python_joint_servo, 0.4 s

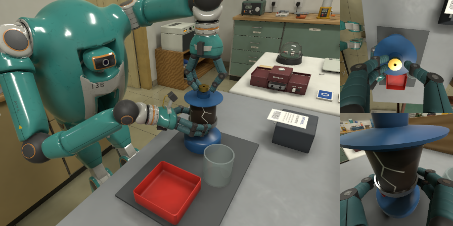R joints 42 21 -27 106 -136 45 -100, 539 58 102, 54 78 -33, 82 -57 -2, 82, tips 0 -52 146, 12 50 146, -12 45 146. L joints 110 42 -70 76 -82 97 68, 547 68 222, 0 0 -100, 99 15 0, 32, tips 0 25 145, 12 -24 147, -12 -24 147. Torso joints 448. Base. Camera 867 -438 500, -58 63 -53, 76 65 -5
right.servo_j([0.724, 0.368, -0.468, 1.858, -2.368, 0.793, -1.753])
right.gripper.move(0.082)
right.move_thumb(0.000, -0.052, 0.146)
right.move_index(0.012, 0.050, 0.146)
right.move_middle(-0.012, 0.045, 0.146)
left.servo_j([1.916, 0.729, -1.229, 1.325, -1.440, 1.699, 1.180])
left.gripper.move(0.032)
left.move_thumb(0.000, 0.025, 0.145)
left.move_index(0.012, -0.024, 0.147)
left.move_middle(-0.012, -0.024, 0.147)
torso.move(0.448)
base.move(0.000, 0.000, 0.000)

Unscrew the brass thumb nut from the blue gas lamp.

right.servo_j([0.725, 0.368, -0.470, 1.861, -2.377, 0.795, -1.754])
right.gripper.move(0.068)
right.move_thumb(0.000, -0.036, 0.145)
right.move_index(0.012, 0.034, 0.146)
right.move_middle(-0.012, 0.036, 0.146)
left.servo_j([1.897, 0.722, -1.194, 1.327, -1.463, 1.715, 0.321])
left.gripper.move(0.033)
left.move_thumb(0.000, 0.026, 0.146)
